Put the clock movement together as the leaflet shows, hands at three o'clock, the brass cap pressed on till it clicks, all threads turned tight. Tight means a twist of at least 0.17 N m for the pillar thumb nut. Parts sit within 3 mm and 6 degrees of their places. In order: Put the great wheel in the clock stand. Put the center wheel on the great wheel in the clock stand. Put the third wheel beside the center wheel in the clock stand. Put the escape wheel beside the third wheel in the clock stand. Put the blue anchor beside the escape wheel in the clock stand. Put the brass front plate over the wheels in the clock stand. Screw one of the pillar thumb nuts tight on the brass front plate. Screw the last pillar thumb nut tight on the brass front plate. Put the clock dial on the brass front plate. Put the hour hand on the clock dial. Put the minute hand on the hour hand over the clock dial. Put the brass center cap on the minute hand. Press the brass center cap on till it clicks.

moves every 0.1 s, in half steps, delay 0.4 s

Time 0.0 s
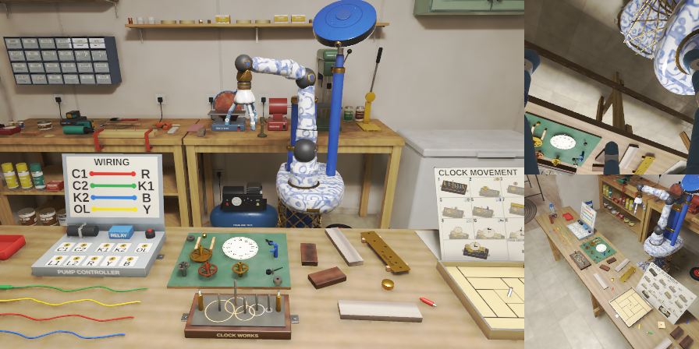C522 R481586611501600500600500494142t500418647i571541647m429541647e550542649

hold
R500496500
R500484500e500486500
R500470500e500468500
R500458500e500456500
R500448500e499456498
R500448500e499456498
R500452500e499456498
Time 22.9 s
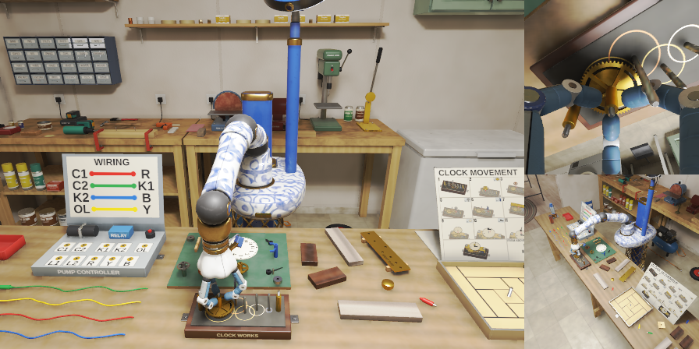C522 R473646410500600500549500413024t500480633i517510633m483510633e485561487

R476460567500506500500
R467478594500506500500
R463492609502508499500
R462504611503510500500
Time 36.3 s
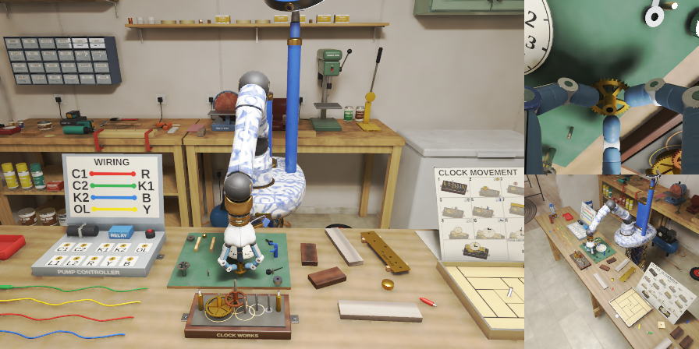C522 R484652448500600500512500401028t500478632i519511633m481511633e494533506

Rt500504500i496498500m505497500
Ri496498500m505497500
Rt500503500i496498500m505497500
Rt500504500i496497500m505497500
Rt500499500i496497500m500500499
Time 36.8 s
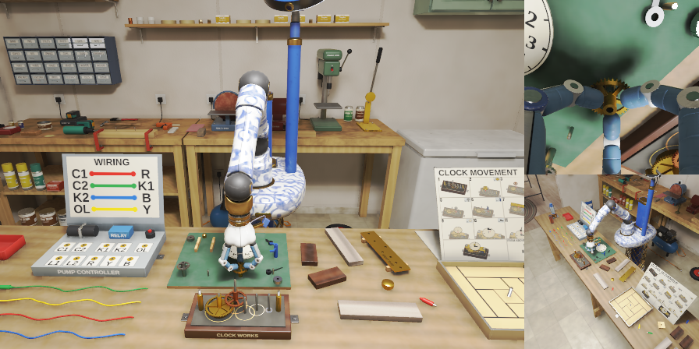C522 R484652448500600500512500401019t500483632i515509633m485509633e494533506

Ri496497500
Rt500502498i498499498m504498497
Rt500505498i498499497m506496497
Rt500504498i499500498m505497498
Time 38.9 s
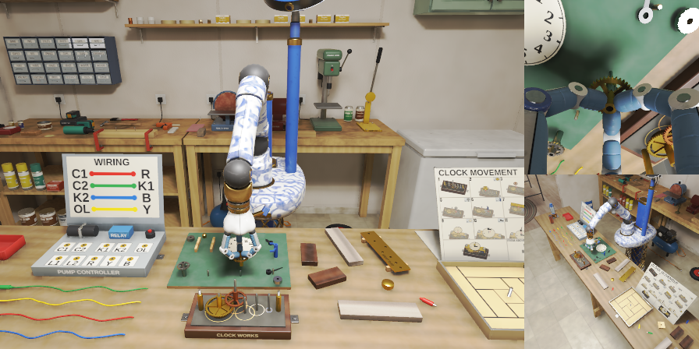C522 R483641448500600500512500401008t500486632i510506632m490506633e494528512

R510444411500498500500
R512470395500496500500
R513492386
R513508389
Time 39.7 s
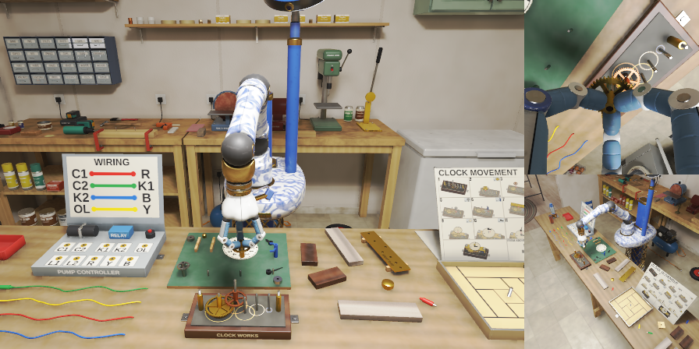C522 R486620423500600501515501401008t500486632i510506632m490506633e494538502

R500548497
R500532500
R500516500
Ri499499499m503497498
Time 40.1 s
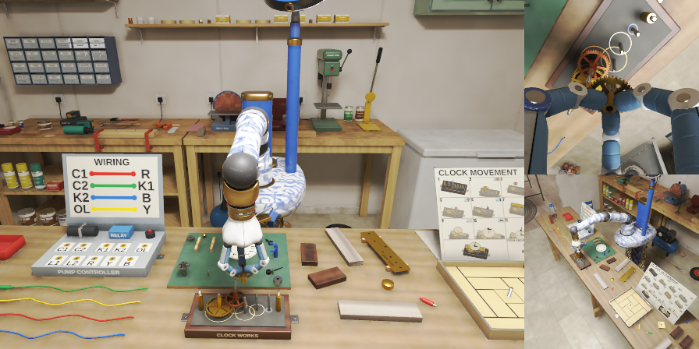C522 R488627408499600501515501401008t500486632i510505632m490505633e493558488

hold
hold
hold
R498500501
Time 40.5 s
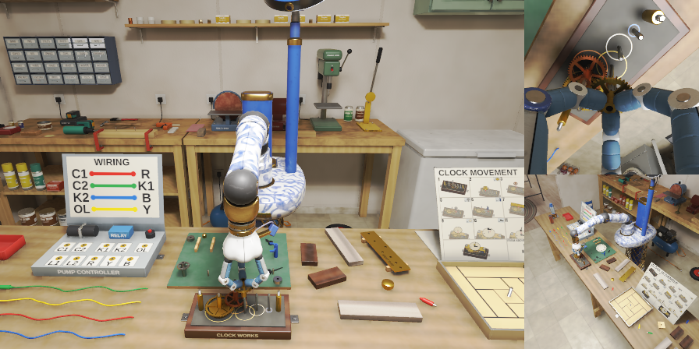C522 R488634407500600500515500401008t500486632i510505632m490505633e493559488

R498502501
R498506501
R500506500
R500506500
R500506500
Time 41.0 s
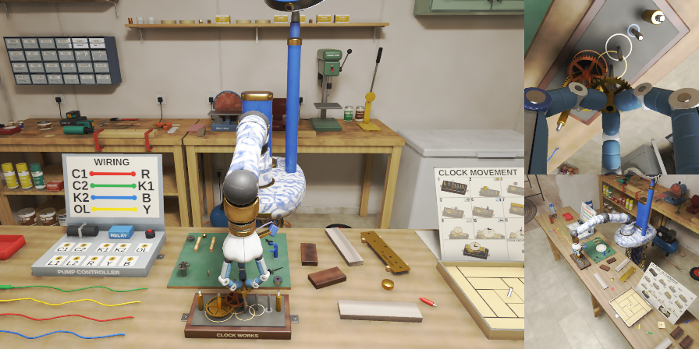C522 R488634407500600500515500401008t500486632i510506632m490505633e493559488

R500506500
R500504500
hold
hold
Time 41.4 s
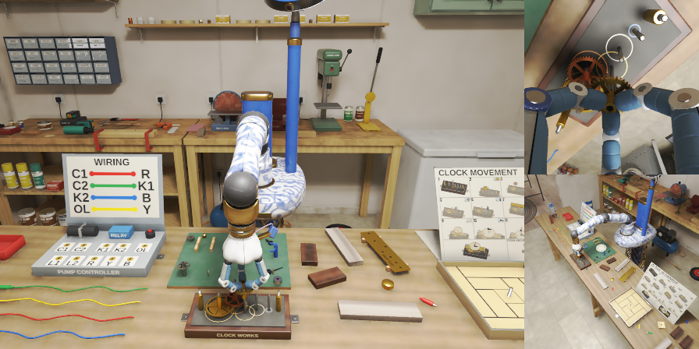C522 R488636408500600500515500401008t500486632i510506632m490505633e493560488

hold
R501510502
R501522502
R503532500
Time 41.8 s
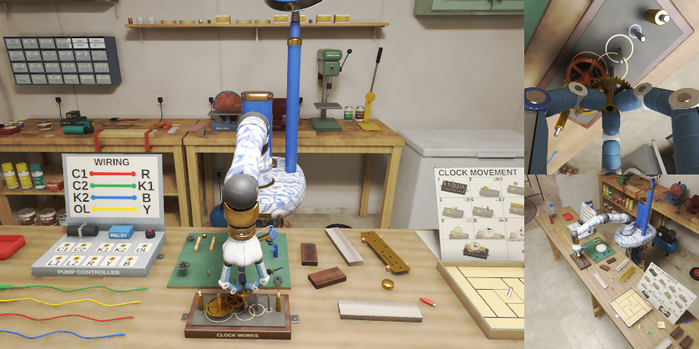C522 R488637407500600500515500401008t500486632i510506632m490505633e493560487

R502534499
R500534500
R498530501
R498520501
R500510500
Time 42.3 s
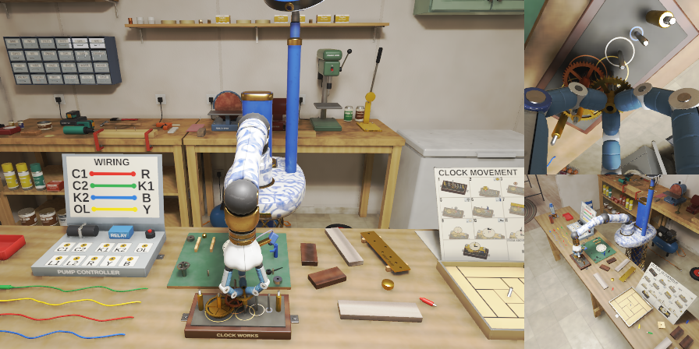C522 R488642408500600500515500401008t500486632i510506632m490505633e494562487

R500504500
hold
hold
Rt500502499i499499500m502499499
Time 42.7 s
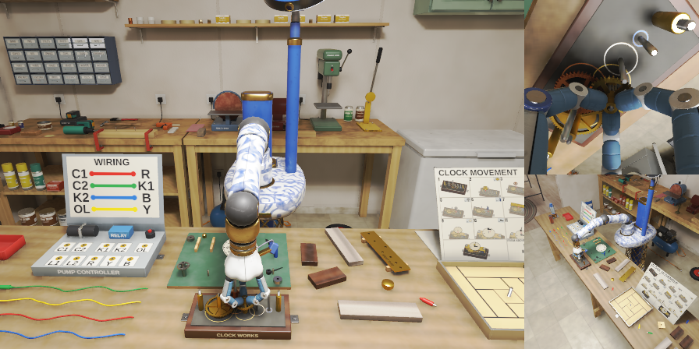C522 R488647408500600500515500401008t500487632i511506632m490505633e494563486

Rt500500501i499500500m501500500
Rt500499500i501500500m499500500
Rt500498500i502501500m498500500
Rt500497499i503501499m497501499
Rt500497500i503502500m497501500
Rt500497500i503502500m496503500
Rt500499500
hold
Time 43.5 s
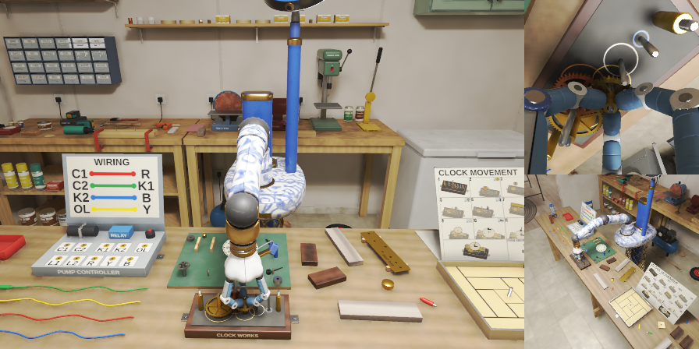C522 R488648408500600500515500401011t500485633i511507633m489506633e494564486

hold
hold
hold
R500484500t500497500i503502500m497502499
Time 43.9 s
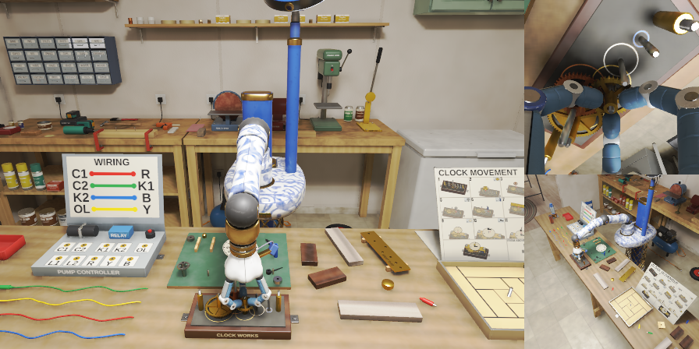C522 R488648408500600500515500401018t500482632i515508632m486508633e494564486

R500464500
R500434500m498501500
R496416505
R476422521502502499500
R455442540502506499500
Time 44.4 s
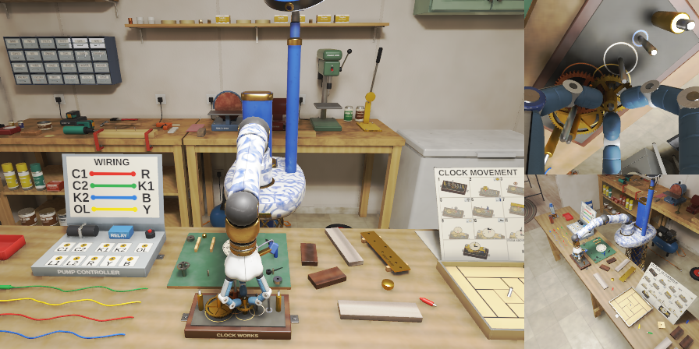C522 R488644407500600500515500401024t500480632i517510632m483510632e494562486

R431462561500510500500
R415476576500514500500
R408488584500516500500e478430553
R407496582503518500500
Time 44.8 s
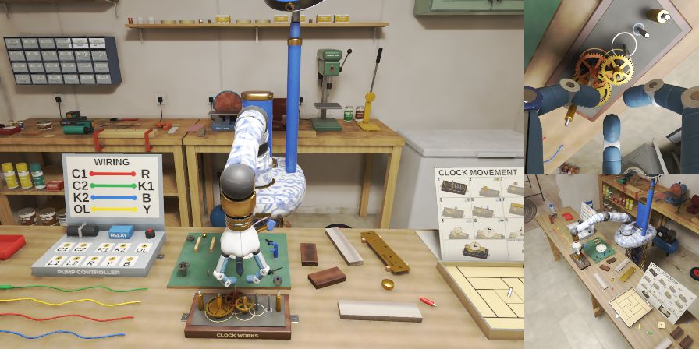C522 R485630410500600500514500401026t500479632i518511632m482510633e493556489

R410504583503518500500
R408512581503518500500
R410530580500518500500
R419546572500516500500
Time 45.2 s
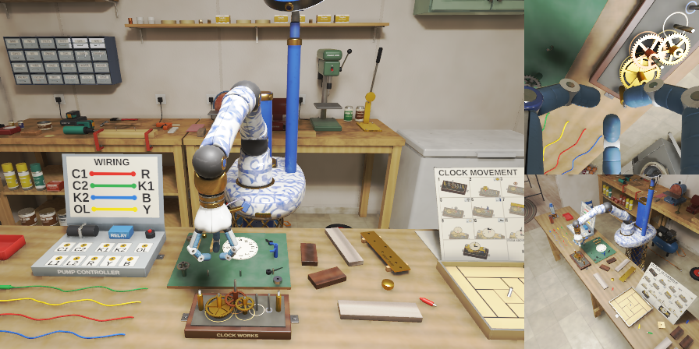C522 R465626428500600499502499400026t500479632i518511632m482510633e486537503

R440560554501512502500
R464564533501508502500
R484552515
R494534505500502500500
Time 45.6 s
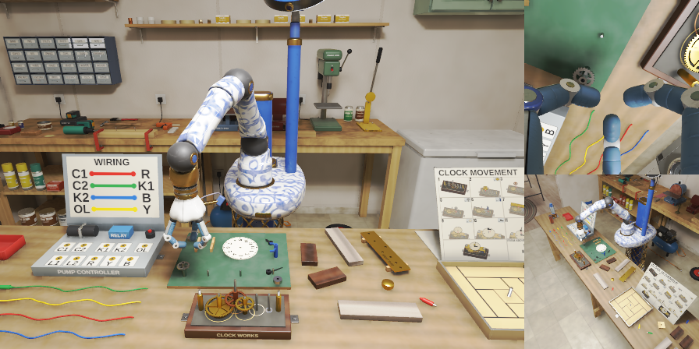C522 R447632445501600499490499401026t500479632i518511632m482510633e480531509

R498516501
hold
hold
R500500500
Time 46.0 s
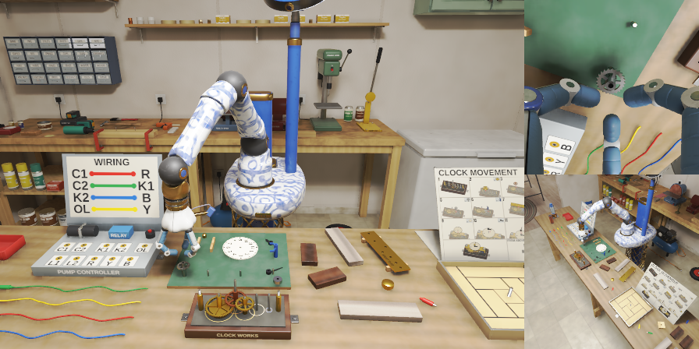C522 R442643450500600500486500401026t500479632i518511632m482510633e476534507

R500502500
R502510499
R502520499501500502500
R502530499
R502532499
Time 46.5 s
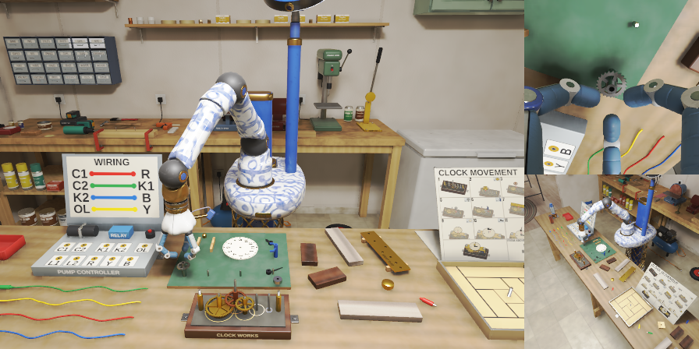C522 R442644449500600500486500401026t500479632i518511632m482510633e476534507

R500524500
R500514500
R500506500
hold
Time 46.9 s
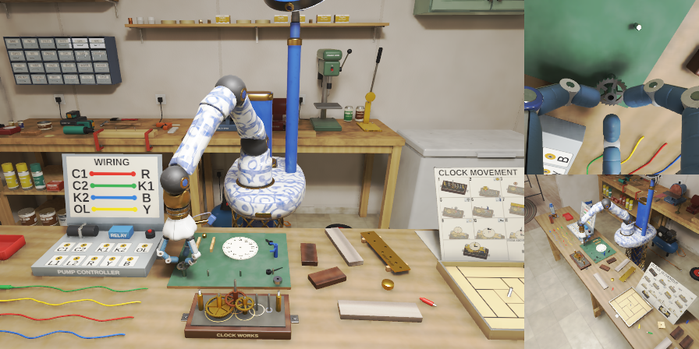C522 R443649449500600500486500401026t500479632i518511632m482510633e476537504

hold
Rt500503500i498499500m502498500
Rt500506500i496497500m504497500
Rm504497500
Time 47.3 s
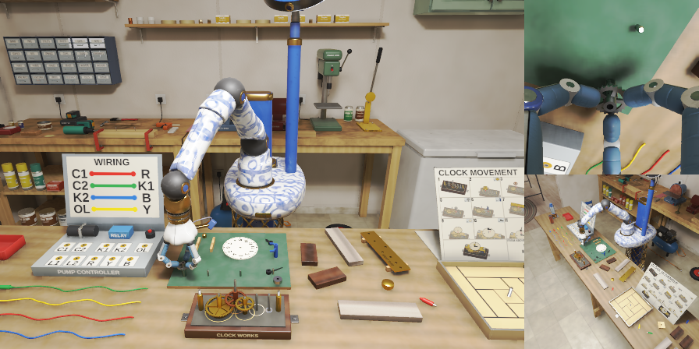C522 R443651449499600500486500401025t500479632i518511632m482510633e476538504

Rt500504500i496497500m505498500
Rt500503500i496498500m505498500
Rt500503500i496498500m505498500
Rt500504500i496498500m505497500
Rt500499500i496498500m500500499
Ri498499500m499500499
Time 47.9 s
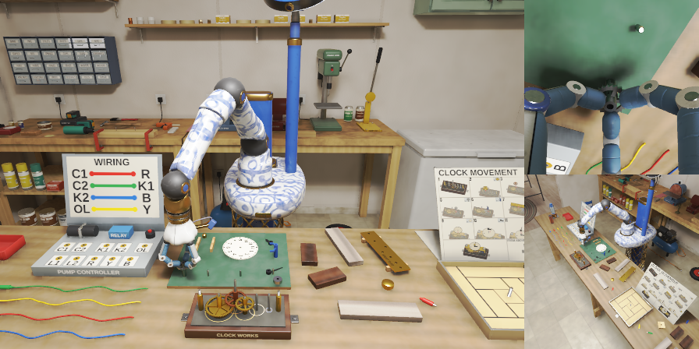C522 R443651449499600500486500401015t500485632i514508633m486508633e476538504

Rt500502498i498499498m504497497
Ri497499497
R500494500
R500486500
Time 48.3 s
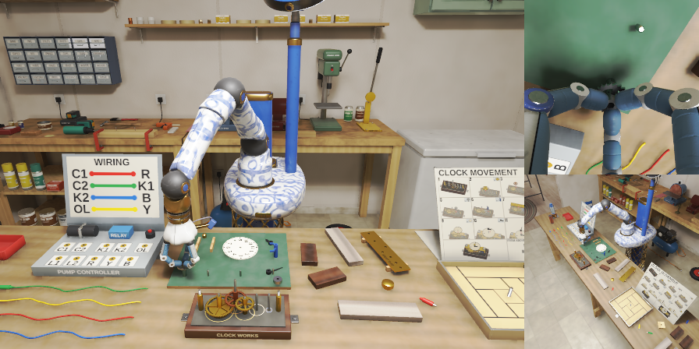C522 R443651449499600500486500401009t500487633i511506633m490507634e476538504

R500474500i498499499
R500464500
R500462500
R500468500t500503499
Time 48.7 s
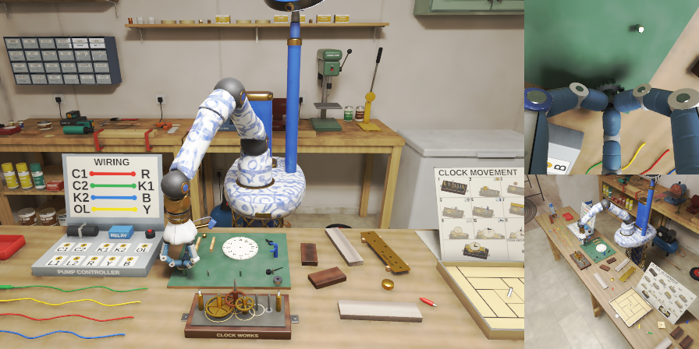C522 R443650449500600500486500401007t500487632i509506632m490506633e476537504

R500482500i497498498m504498497
R500494500t500503498m505497497
hold
Rt500503498
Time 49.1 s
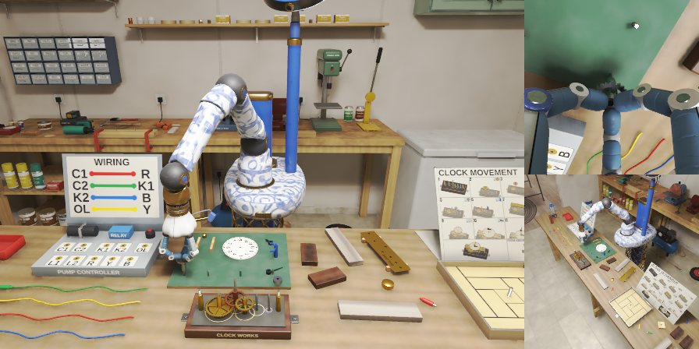C522 R443643449499600500486500401007t500487632i509506632m491506633e477534507

R500498500m505497496
R500486500500498500500
R502468499500494500500
R509442495500486500500
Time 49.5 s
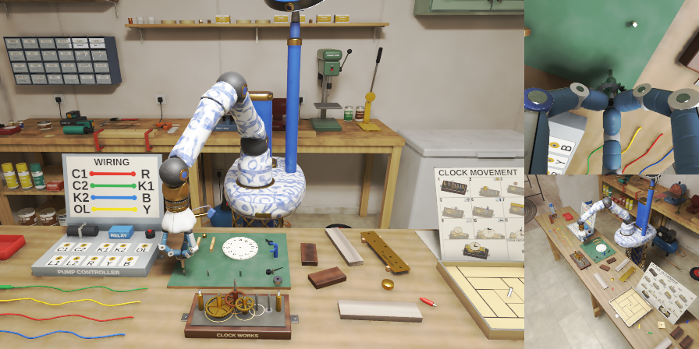C522 R442642449499600500486500401007t500487632i510506632m491506633e477534507

R519424488500478500500
R534416476502470499500
R552422462502464499500
R566440451500458500500
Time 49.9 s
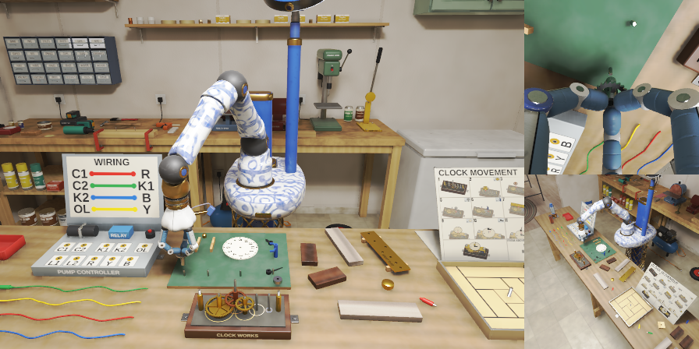C522 R443639449499600500488500401007t500487632i510505632m491506633e477533508

R577460446500456500500
R582480442500454500500
R585492440500452500500
R585498440500452500500
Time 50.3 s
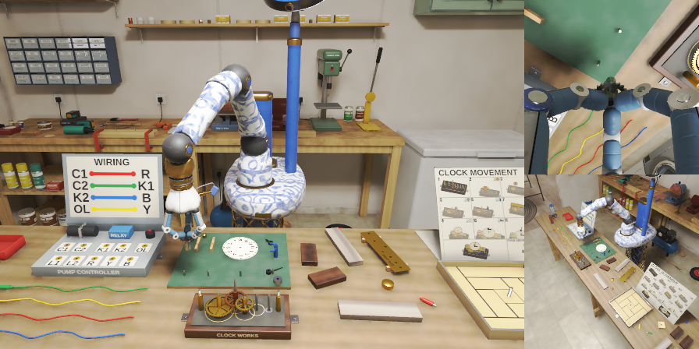C522 R449623444500600500508500400007t500487632i510505632m491506633e480529512

R585500440499452498500
R582506439499454498500
R582512439500456500500
R582528442500460500500
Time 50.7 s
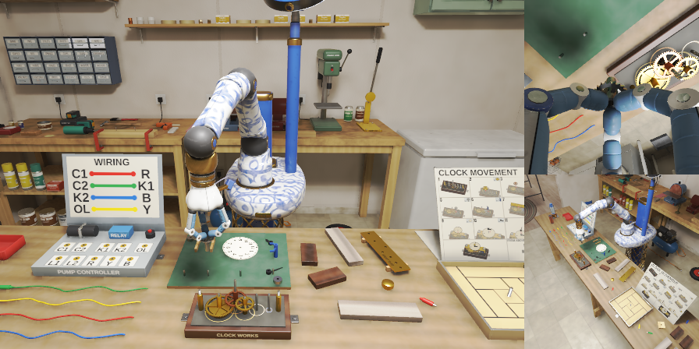C522 R468617430499600500545501411007t500487632i510505632m491506633e486534506

R577542446499464498500
R553552461499474498500
R532554476497482500500
R513544490497488500500
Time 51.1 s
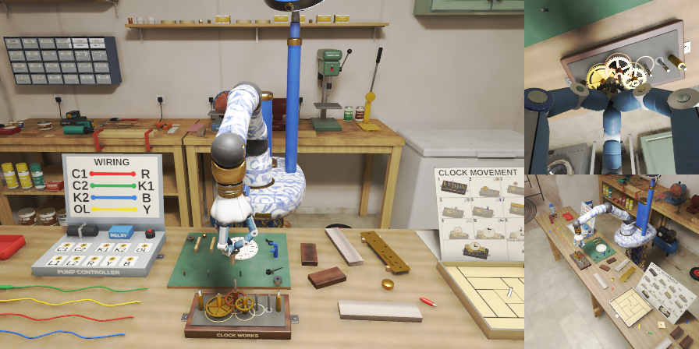C522 R485619417499600501571501430007t500487632i510505632m491506633e491545496

R505530496i498498499m504498497
R500514500
R498504501500500500500m503498497
Rt500502498
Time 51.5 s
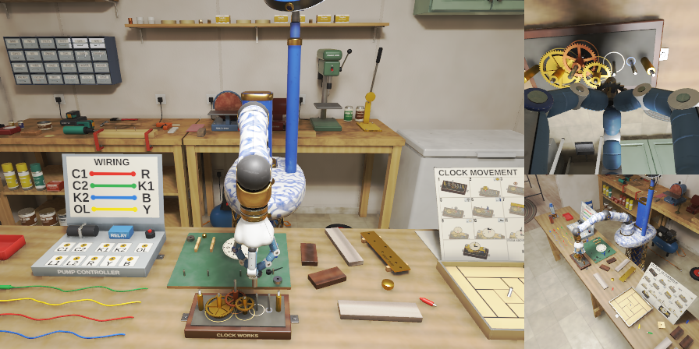C522 R495629410500600501582501443007t500487632i510505632m491506633e493554490

hold
R500500500
R501500502
R504502502
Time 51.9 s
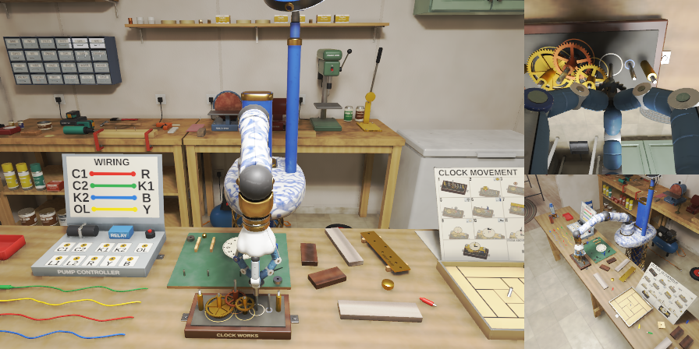C522 R496633410500600500584500445007t500488632i510505633m491506633e494555490

hold
hold
Ri497499498m503497498
Rt500503499m504497497
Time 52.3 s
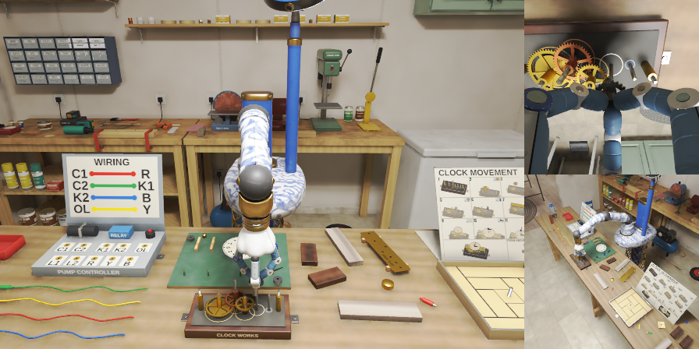C522 R496633410500600500584500445007t500487632i510505633m491506632e494555490

Ri496498497
R502504503
R505504504
hold
R503504500
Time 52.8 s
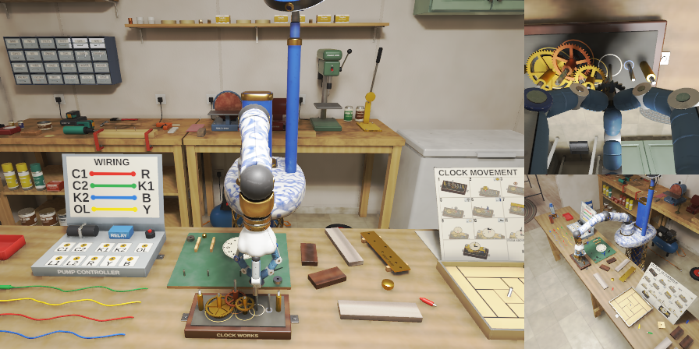C522 R496633410500600500584500445007t500487632i510505633m491506632e494555490

hold
hold
R497506500506500488500
R496508498510500480500
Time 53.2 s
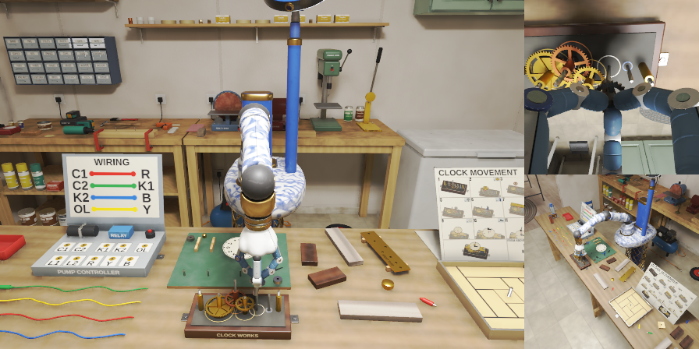C522 R497633411500600500584500445007t500488632i510505633m491506632e494554490

R493508498508500484500
R499512498
R501514502
R500516500
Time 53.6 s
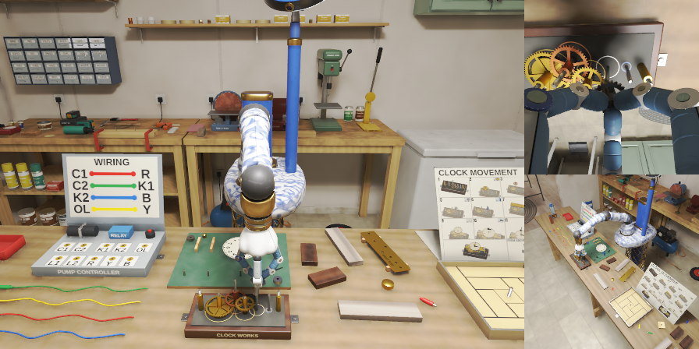C522 R497633411505600502583497445007t500488632i510505633m491506632e491557489

R499518498i496499498
R500520500
hold
R500516500503500500500
